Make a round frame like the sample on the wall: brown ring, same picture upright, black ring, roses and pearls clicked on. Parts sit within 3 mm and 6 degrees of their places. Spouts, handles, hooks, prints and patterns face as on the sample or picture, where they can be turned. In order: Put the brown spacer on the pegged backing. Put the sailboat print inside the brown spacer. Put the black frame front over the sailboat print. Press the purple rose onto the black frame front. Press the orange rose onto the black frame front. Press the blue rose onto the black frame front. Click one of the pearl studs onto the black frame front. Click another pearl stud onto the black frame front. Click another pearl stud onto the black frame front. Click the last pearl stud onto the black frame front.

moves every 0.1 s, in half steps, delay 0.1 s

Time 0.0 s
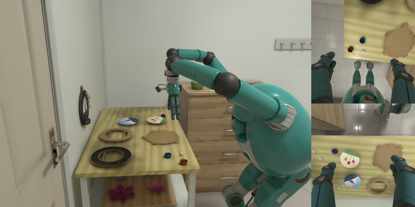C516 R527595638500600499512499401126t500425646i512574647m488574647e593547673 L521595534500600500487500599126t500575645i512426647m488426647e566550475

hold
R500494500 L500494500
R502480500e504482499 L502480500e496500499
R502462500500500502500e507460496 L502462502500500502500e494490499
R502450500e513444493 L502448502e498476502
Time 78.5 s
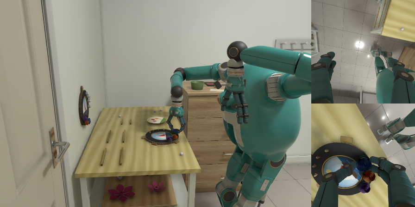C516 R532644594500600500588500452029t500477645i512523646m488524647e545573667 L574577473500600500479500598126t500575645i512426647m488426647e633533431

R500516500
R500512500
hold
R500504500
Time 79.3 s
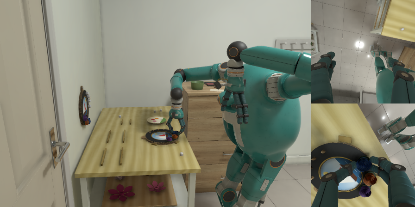C516 R532647593500600500588500452029t500478645i512524646m488524647e545575666 L574577473501600500479500598126t500575645i512426647m488426647e633533431

R500512500t500520492i500484495m500482494
R500516500t500521492i500484495
R500524502
R500530502
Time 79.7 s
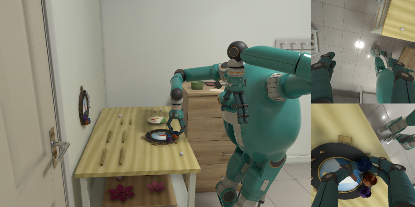C516 R532648593500600500588500452027t500478645i512523646m488523646e545575666 L574577473500600500479500598126t500575645i512426647m488426647e633533431

R500530502
hold
hold
hold
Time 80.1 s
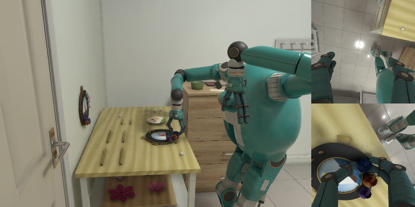C516 R532649593499600499588500452027t500478645i512523645m488523645e545576666 L574577473500600500479500598126t500575645i512426647m488426647e633533431

R500518502
R500508502
R500500502
R500494502e498488499
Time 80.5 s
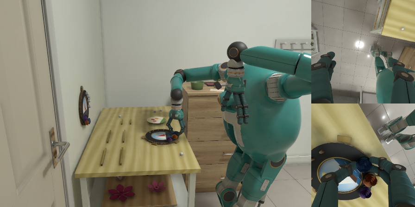C516 R532648593500600500588500452027t500478645i512523645m488523646e545576666 L574577473501600500479500598126t500575645i512426647m488426647e633533431

R500494502
hold
hold
hold
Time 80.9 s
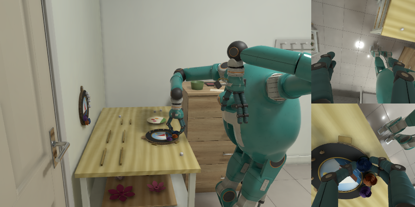C516 R532647594500600500588500452028t500478645i512523646m488523646e544574666 L574577473500600500479500598126t500575645i512426647m488426647e633533431

hold
R500504500t500511496i500492498m500491498
R501508498t500499500i500499500m500499500
Rt500498500i500501500m500501500
Rt500498500i500503500m500503500
